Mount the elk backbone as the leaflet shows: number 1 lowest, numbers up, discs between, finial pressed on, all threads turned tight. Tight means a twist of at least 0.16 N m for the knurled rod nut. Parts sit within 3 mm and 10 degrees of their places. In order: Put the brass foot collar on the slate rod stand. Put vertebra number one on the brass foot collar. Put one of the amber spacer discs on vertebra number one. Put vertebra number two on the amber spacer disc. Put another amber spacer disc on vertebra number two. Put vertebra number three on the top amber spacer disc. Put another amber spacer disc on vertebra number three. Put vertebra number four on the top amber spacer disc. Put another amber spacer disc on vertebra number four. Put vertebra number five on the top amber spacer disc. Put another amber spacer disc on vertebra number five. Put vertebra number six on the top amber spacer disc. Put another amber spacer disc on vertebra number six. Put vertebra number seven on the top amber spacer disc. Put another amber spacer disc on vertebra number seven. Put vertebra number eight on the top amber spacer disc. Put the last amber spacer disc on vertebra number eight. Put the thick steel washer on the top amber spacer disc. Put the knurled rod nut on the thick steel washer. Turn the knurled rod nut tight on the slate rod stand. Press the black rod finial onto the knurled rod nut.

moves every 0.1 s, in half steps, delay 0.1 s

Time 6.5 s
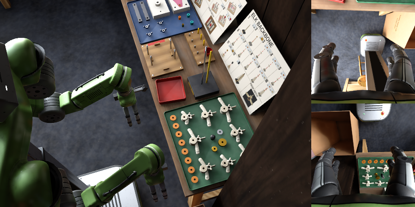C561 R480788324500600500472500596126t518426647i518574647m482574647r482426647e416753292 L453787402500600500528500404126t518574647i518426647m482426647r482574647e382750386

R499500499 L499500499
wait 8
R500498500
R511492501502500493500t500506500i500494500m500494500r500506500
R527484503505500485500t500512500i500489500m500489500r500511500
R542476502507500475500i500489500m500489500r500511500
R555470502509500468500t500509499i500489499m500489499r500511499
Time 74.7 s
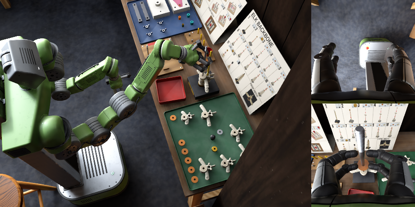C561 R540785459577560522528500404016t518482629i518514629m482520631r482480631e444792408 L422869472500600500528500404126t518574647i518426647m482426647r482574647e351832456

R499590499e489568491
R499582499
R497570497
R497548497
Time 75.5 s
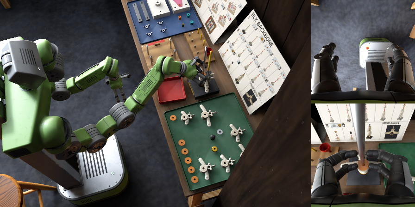C561 R540810459577560522527500404018t518481629i518515629m482520631r482479631e440811404 L422869472500600500528500404126t518574647i518426647m482426647r482574647e351832456

Rm500508500r500493500
hold
Rm500503500
hold
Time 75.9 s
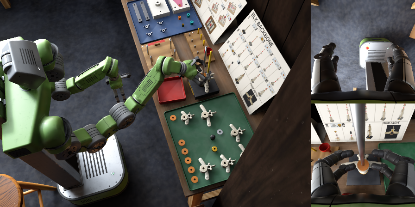C561 R541810459577560522527500404038t518473631i518527631m482527631r482473630e440812404 L422869472500600500528500404126t518574647i518426647m482426647r482574647e351832456

hold
R481494493
R461492484t500498500i500502500m500502500r500498500
R454492469i500503500
R457498452
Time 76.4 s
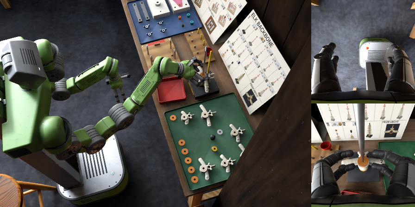C561 R537810458577560522528500404039t518472631i518527631m482528631r482472630e437814403 L422869472500600500528500404126t518574647i518426647m482426647r482574647e351832456

R480510429
R505524412
R516530407
R518528406
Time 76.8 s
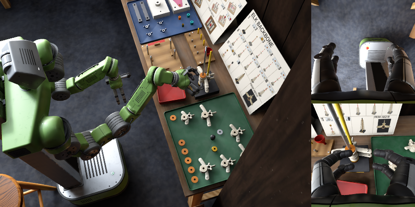C561 R532812444577560522528500404043t518471631i518530631m482529631r482471630e433821395 L422869472500600500528500404126t518574647i518426647m482426647r482574647e351832456

R516528407
R516528410
R523534421
R529538439500498500500
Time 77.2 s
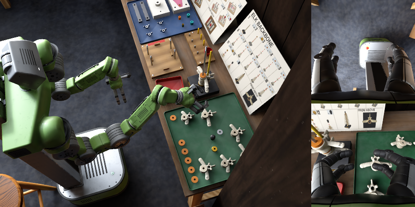C561 R537819421577560522528500404043t518471631i518530631m482529631r482471630e432829382 L422869472500600500528500404126t518574647i518426647m482426647r482574647e351832456

R529532469
R523524490500498500500
R513510499
R501502501
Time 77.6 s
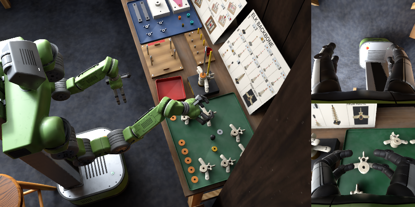C561 R542826416576560523529500404043t518471631i518530631m482530631r482471630e434830379 L422869472500600500528500404126t518574647i518426647m482426647r482574647e351832456

hold
hold
hold
hold
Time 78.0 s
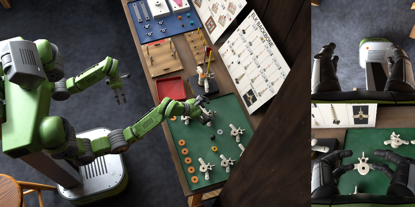C561 R543826416576560523529500404043t518471631i518530631m482530631r482471630e434830379 L422869472500600500528500404126t518574647i518426647m482426647r482574647e351832456

hold
R499498501
hold
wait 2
R497514497500502500500
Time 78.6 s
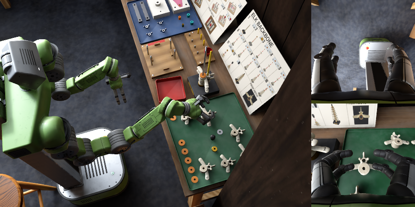C561 R543826416576560523529500404043t518471631i518530631m482530631r482471630e434830379 L422869472500600500528500404126t518574647i518426647m482426647r482574647e351832456

R497528497
R497530497500502500500
R499526499t500504500i500497500m500497500r500503500
R499518499t500507500i500492500m500495500r500505500
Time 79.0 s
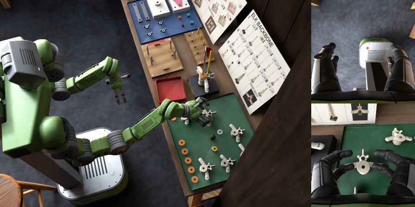C561 R543832416577560522528500404042t518471631i518530631m482529631r482471630e432833379 L422869472500600500528500404126t518574647i518426647m482426647r482574647e351832456

R499506499i500493500
R499500499m500495500r500505500
Ri500495500m500495500r500505500
Rm500495500r500505500
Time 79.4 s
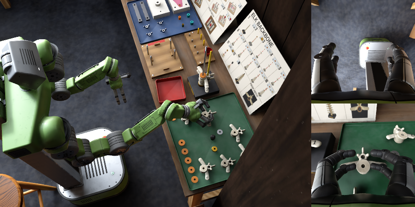C561 R543833415577560522528500404029t518478631i518523631m482524631r482476631e432834379 L422869472500600500528500404126t518574647i518426647m482426647r482574647e351832456

Rt500502500m500501500r500499500
Rt500498500i500499500m500499500r500501500
Rt500500499i500497499m500495498r500505498
Rt500501498i500495497m500492497r500508497
R499496499t500503498i500495497
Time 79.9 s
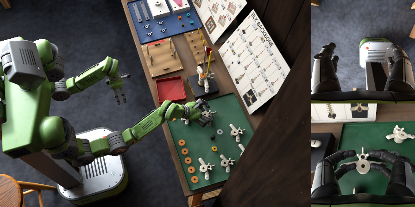C561 R543833415577560522528500404026t518477631i518520630m482524631r482476631e432834379 L422869472500600500528500404126t518574647i518426647m482426647r482574647e351832456

R499478499m500493497
R497456500
R497430503i500499500
R498412507
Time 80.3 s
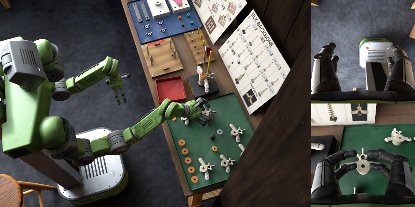C561 R543827415577560522528500404019t518480629i518515628m482523630r482477630e434830380 L422869472500600500528500404126t518574647i518426647m482426647r482574647e351832456

R498398513
R498394518
R497392521
R497392521
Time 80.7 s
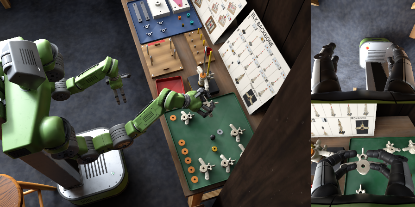C561 R543808418577560522528500404018t518480629i518514628m482523630r482477630e439819383 L422869472500600500528500404126t518574647i518426647m482426647r482574647e351832456

R497390521
R497392521
R497392521e534424529
R497392521e532422527
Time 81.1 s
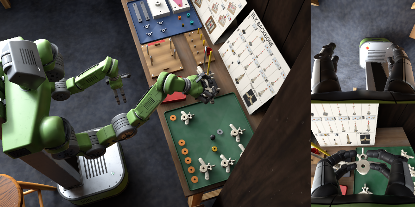C561 R543785423577560522528500404018t518480629i518514628m482523630r482477630e445802388 L422869472500600500528500404126t518574647i518426647m482426647r482574647e351832456

R497392521
R495392521
R494394527
R497398535
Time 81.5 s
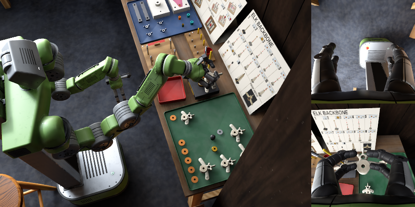C561 R543762428576561522528500404018t518480629i518514628m482523630r482477630e450782393 L422869472500600500528500404126t518574647i518426647m482426647r482574647e351832456

R495418558
R495442582
R495470596
R495492599
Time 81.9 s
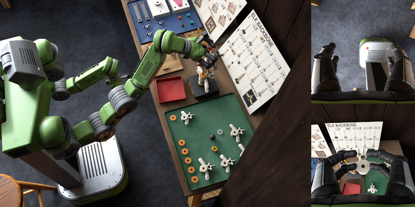C561 R542743443576561522528500404018t518480629i518514628m482523630r482477630e448758402 L422869472500600500528500404126t518574647i518426647m482426647r482574647e351832456

R495508582
R497518556
R498526528
R500528508
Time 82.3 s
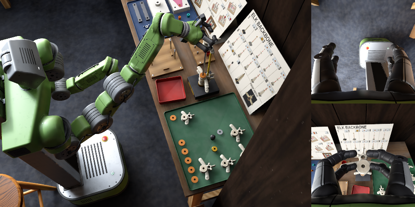C561 R542745459576561522528500404018t518480629i518514628m482523630r482477630e446756408 L422869472500600500528500404126t518574647i518426647m482426647r482574647e351832456

R500520500
R499506499500500500500
R497498497
hold
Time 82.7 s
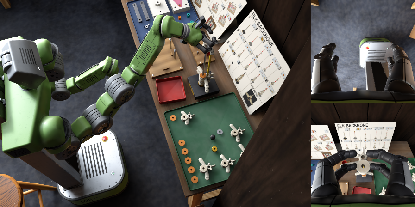C561 R542749460577560522528500404018t518480629i518514628m482523630r482477630e446758409 L422869472500600500528500404126t518574647i518426647m482426647r482574647e351832456

hold
hold
hold
R497498494
hold
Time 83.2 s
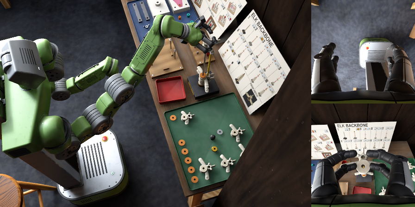C561 R542749460577560522528500404018t518480629i518514628m482523630r482477630e446758409 L422869472500600500528500404126t518574647i518426647m482426647r482574647e351832456

hold
hold
R499504499
R499510499500498500500
R499512499e505522503
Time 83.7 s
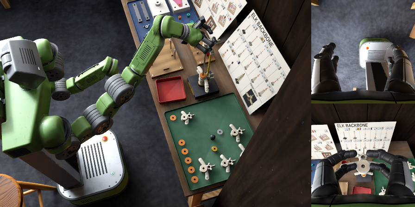C561 R542750459577560522528500404018t518480629i518514628m482523630r482477630e446760408 L422869472500600500528500404126t518574647i518426647m482426647r482574647e351832456

R499512499
R497506497
R497500497
hold
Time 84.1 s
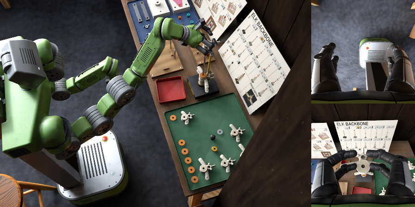C561 R542752459576560523529500404018t518480629i518514628m482523630r482477630e447763409 L422869472500600500528500404126t518574647i518426647m482426647r482574647e351832456

hold
R497522497
R497546497
R499572499
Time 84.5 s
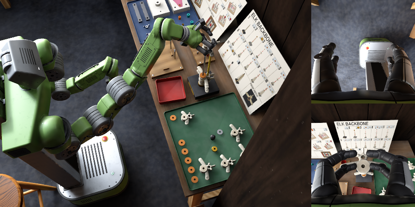C561 R542755459576561523529500404018t518480629i518514628m482523630r482477630e447768409 L422869472500600500528500404126t518574647i518426647m482426647r482574647e351832456

R499590499
R499602499
R497602497
R497602497
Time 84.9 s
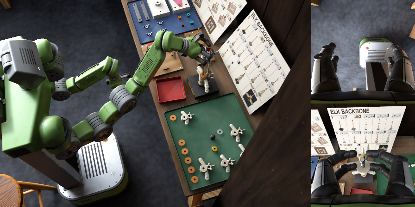C561 R542772459576560523529500404018t518480629i518514628m482523630r482477630e446783409 L422869472500600500528500404126t518574647i518426647m482426647r482574647e351832456

R500602497
R499596499
R499584499
R499562499
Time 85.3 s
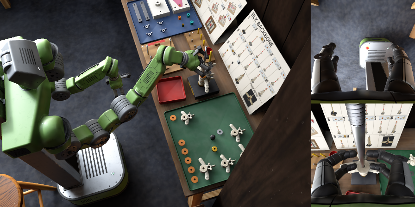C561 R542795459576560523528500404018t518480629i518514628m482523630r482477630e443801406 L422869472500600500528500404126t518574647i518426647m482426647r482574647e351832456

R499540499
R497520497t500497500i500504501m500497498r500503498
R497506497t500493502i500511503m500503500r500497500
Rt500490502i500515503m500507500r500493500
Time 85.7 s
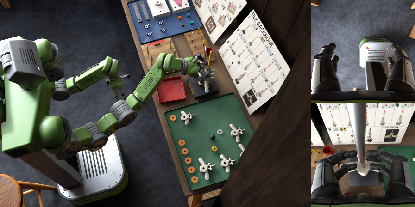C561 R542805459576560523528500404019t518480629i518515628m482523630r482477630e442808405 L422869472500600500528500404126t518574647i518426647m482426647r482574647e351832456

Ri500513502m500508500r500493500
Rr500494500
Rm500503500r500498500
hold
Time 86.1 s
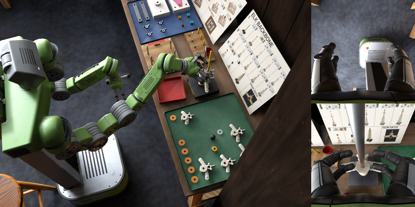C561 R542805459576560523528500404043t518470631i518529631m482530630r482470630e442808405 L422869472500600500528500404126t518574647i518426647m482426647r482574647e351832456

hold
R478494493
R456490483t500505500i500497500m500497500r500503500
R442490468t500506500i500495500m500495500r500505500
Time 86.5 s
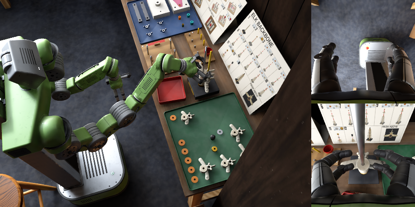C561 R537804458576560523529500404043t518470631i518530631m482530630r482470630e439810404 L422869472500600500528500404126t518574647i518426647m482426647r482574647e351832456

R442496453e473542479
R459508427t500499500i500499500m500499500r500501500
R477520405t500501499i500497499m500497499r500503499
R485524396t500499500i500499500m500498500r500502500
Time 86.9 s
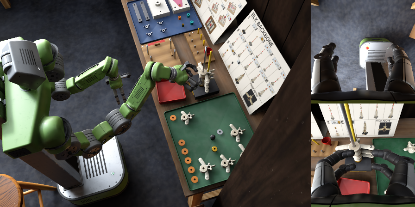C561 R528806443577560523529500404036t518474631i518526631m482527630r482474630e434820396 L422869472500600500528500404126t518574647i518426647m482426647r482574647e351832456

R488528393i500498500
R488528393t500502499i500495499m500495499r500505499
R488526393t500501500i500499500m500499500r500501500
R486526394i500501500r500499500
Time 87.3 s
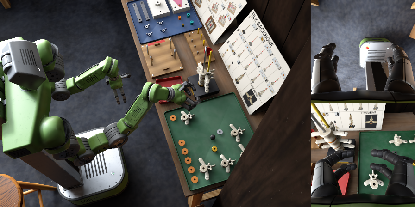C561 R526811424577560523529500404031t518475630i518523630m482523630r482477630e430827386 L422869472500600500528500404126t518574647i518426647m482426647r482574647e351832456

R486526394i500502501m500502501r500498501
R488528393
R489528395
R487526396
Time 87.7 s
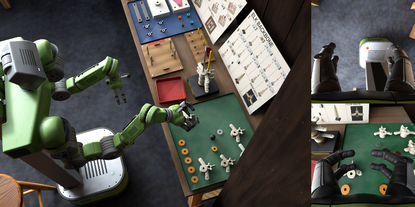C561 R523818398577560523529500404033t518475631i518524631m482524630r482476631e422835371 L422869472500600500528500404126t518574647i518426647m482426647r482574647e351832456

R486526397
R486526397
R487526399
R487524402500502500500
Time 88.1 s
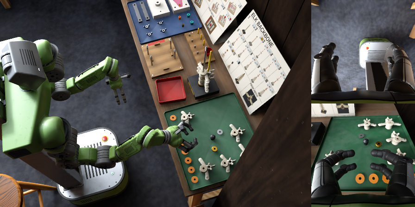C561 R520823378576560523529500404033t518475631i518524631m482524631r482476631e418839364 L422869472500600500528500404126t518574647i518426647m482426647r482574647e351833456

R488522409
R490516431
R494512457
R497506479
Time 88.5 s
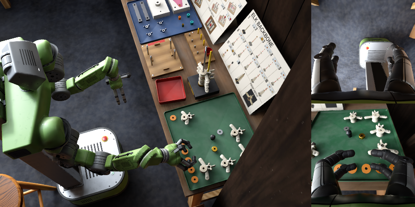C561 R518828360577560523528501404033t518475631i518524631m482524631r482476631e413841357 L422869472500600500528500404126t518574647i518426647m482426647r482574647e351833456

hold
hold
hold
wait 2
R497498503
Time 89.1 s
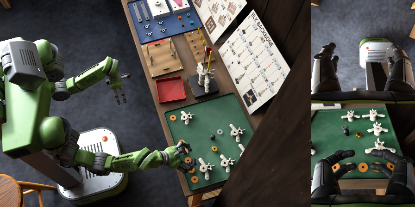C561 R518828359577560523528500404033t518475631i518524631m482524631r482476631e413841356 L422869472500600500528500404126t518574647i518426647m482426647r482574647e351833456

hold
hold
hold
R500518500
R501536501
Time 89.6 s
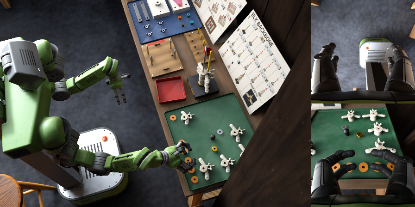C561 R518828359577560522528500404033t518475631i518524631m482524631r482476631e413841357 L422869472500600500528500404126t518574647i518426647m482426647r482574647e351833456

R500538503
R499532501t500504500i500497500m500497500r500503500
R497522500t500506500i500495500m500495500r500505500
R497508500i500495500r500505500
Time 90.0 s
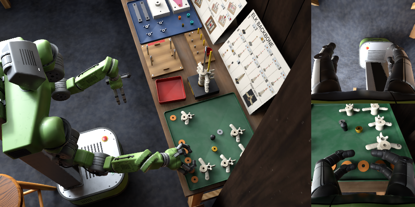C561 R518837359576560523528500404030t518477631i518523631m482523631r482477631e410845357 L422869472500600500528500404126t518574647i518426647m482426647r482574647e351833456

Ri500495500m500495500r500505500
Rt500502500
Rm500501500r500501500
Rt500498500i500498499m500497499r500503499
